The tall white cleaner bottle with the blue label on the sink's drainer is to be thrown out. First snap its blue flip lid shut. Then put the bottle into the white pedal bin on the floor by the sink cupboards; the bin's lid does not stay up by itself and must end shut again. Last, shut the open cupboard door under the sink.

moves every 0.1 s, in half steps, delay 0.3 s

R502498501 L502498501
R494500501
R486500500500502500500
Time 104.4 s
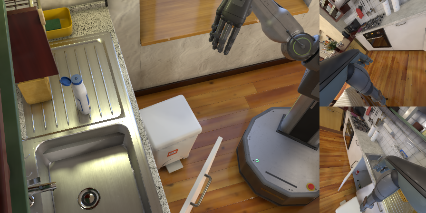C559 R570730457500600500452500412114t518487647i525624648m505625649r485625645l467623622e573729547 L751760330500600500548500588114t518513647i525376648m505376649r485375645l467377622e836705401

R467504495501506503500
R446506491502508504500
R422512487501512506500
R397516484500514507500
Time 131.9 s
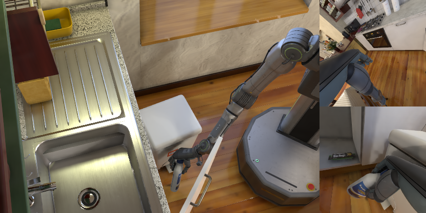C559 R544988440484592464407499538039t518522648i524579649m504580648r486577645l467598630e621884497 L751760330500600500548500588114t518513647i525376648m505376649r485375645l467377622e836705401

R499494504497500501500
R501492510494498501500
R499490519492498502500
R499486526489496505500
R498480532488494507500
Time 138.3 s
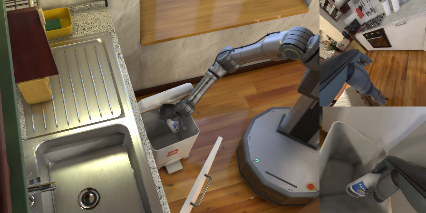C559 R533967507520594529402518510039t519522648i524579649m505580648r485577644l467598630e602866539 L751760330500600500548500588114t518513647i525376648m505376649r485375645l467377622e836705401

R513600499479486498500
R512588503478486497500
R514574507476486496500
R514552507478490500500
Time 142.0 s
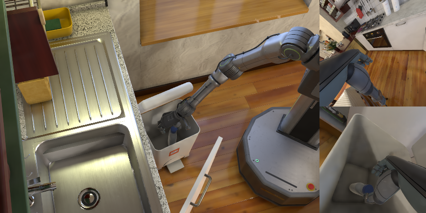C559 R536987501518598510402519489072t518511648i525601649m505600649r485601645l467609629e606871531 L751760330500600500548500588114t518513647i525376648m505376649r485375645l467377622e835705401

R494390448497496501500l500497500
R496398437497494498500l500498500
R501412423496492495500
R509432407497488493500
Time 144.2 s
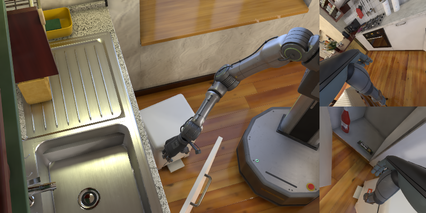C559 R542949444524596513410527467072t518511648i525601649m505600649r485601645l467604630e599873516 L751760330500600500548500588114t518513647i525376648m505376649r485375645l467377622e836705401

R555500518496502499500
R579500522493502500500
R608498522492502497500
R628496518491504496500
R641496505491506496500
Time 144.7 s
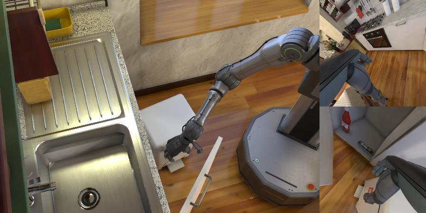C559 R545949445524596512409527467072t518511648i525601649m505600649r485601645l467604630e602874518 L751760330500600500548500588114t518513647i525376648m505376649r485375645l467377622e836705401

R644496493491506496500
R644496476493506496500
R641496465493506496500
R635494448496508495500
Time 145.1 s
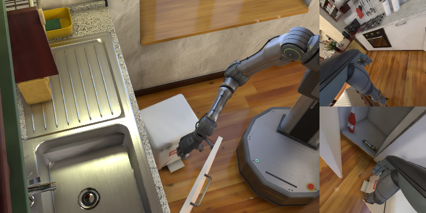C559 R561949447525596508409526468072t518511648i525601649m505600649r485601645l467604630e616877526 L751760330500600500548500588114t518513647i525376648m505376649r485375645l467377622e836705401

R630494435496508495500
R613492414497506493500
R596492396497506493500
R574490379497506493500
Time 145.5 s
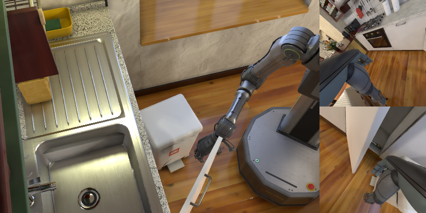C559 R584949443527596503408526470072t518511648i525601649m505600649r485601645l467604630e638883524 L751760330500600500548500588114t518513647i525376648m505376649r485375645l467377622e835705401

R554490368497506493500
R530490361497504493500
R507488360497504493500
R473488374497504493500
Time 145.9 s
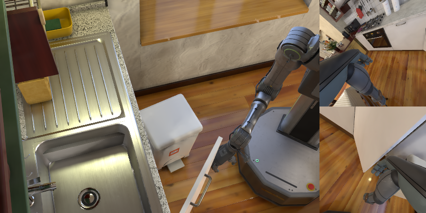C559 R603947427530595500408529473072t518511648i525601649m505600649r485601645l467604630e655887508 L751760330500600500548500588114t518513647i525376648m505376649r485375645l467377622e835705401

R443486395497506493500
R416486427497506493500
R398486458497506493500
R382486486494506494500
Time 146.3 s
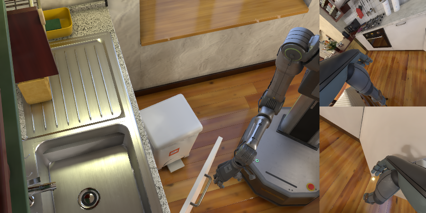C559 R606946405533594498408532475072t518511648i525601649m505600649r485601645l467604630e653888488 L751760330500600500548500588114t518513647i525376648m505376649r485375645l467377622e835705401

R370486504494506494500
R362484519494506494500
R361484525496504492500
R360482529496502492500
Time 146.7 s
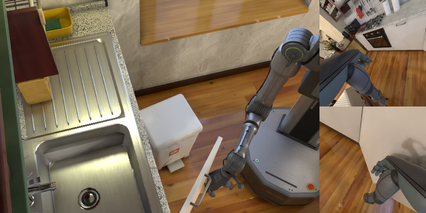C559 R592944395537593496409535478072t518511648i525601649m505600649r485601645l467604630e634886481 L751760330500600500548500588114t518513647i525376648m505376649r485375645l467377622e836705401

R362484533496502495500
R361482535496502495500
R363484536496502495500
R361484535
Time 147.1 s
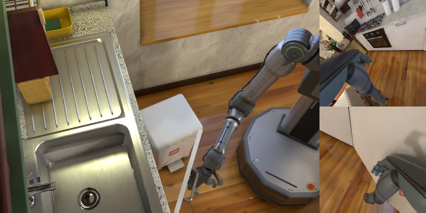C559 R570942398541591493410538479072t518511648i525601649m505600649r485601645l467604630e613881484 L751760330500600500548500588114t518513647i525376648m505376649r485375645l467377622e836705401

R363486536497500498500
R365486533
R369488531498500499500
R388488524
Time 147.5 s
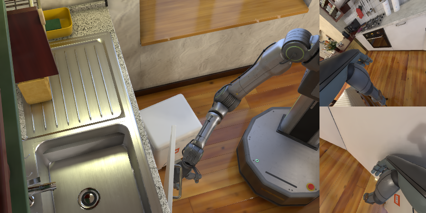C559 R549940403544590491411541479072t518511648i525601649m505600649r485601645l467604630e594873487 L751760330500600500548500588114t518513647i525376648m505376649r485375645l467377622e836705401

R408490518
R431492514499500502500
R443494513
R460494509
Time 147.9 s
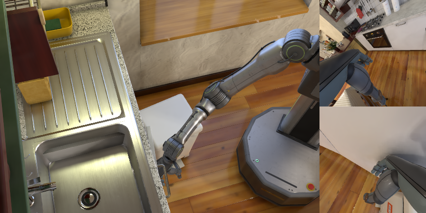C559 R528939408545589490412542478072t518511648i525601649m505600649r485601645l467604630e581864485 L751760330500600500548500588114t518513647i525376648m505376649r485375645l467377622e836705401

R472496510
R485494504
R494494506t500499500i500501500m499506500r500501500l500501500
R515488510t500495500i500505500m499513500r500505500l501501500
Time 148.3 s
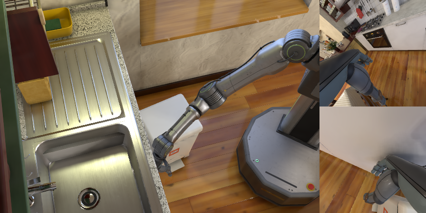C559 R518938410545589490412542478072t518511648i525601649m505600649r485601645l467604630e575858482 L751760330500600500548500588114t518513647i525376648m505376649r485375645l467377622e836705401

R539482517t500492500i500508500m499516500r500508500l501503499 L501498503
R567474523t500492500i500508500m499518499r500508500l500504499
R588474527m500509499
R583476524m500501500
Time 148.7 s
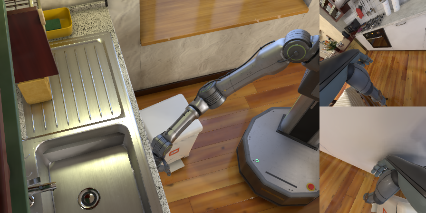C559 R517938411545589490412542478073t518510648i525602649m505598649r485602645l467605630e575858482 L751760330500600500548500588114t518513647i525376648m505376649r485375645l467377622e836705401

R567482518m501496500l499503499 L503500502
R541488511
hold
Rm500499500
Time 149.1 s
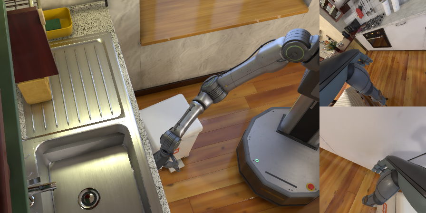C559 R528934414544589490411541478092t518502648i525610650m504614649r485610645l468609629e580863494 L751760330500600500548500588114t518513647i525376648m505376649r485375645l467377622e836705401

hold
R503498502
hold
hold
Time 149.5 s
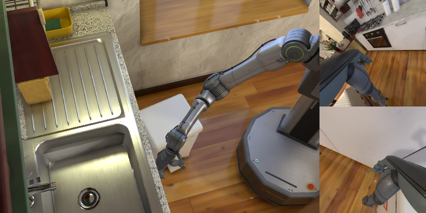C559 R533933416544589490412541478091t518501648i525610650m505610649r485610645l467611628e583865497 L751760330500600500548500588114t518513647i525376648m505376649r485375645l467377622e836705401

hold
hold
hold
hold
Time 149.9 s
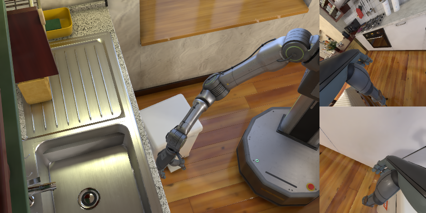C559 R533933416544589490412542478091t518502648i525610650m505610649r485610645l467612628e583865497 L751760330500600500548500588114t518513647i525376648m505376649r485375645l467377622e836705401

hold
hold
hold
hold
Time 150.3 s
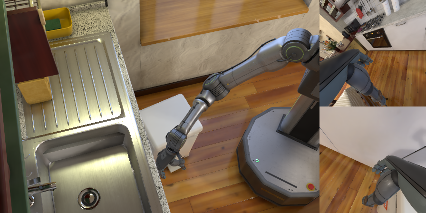C559 R533933416545589490412542478091t518502648i525610650m505610649r485610645l467612628e583865497 L751760330500600500548500588114t518513647i525376648m505376649r485375645l467377622e836705401

done
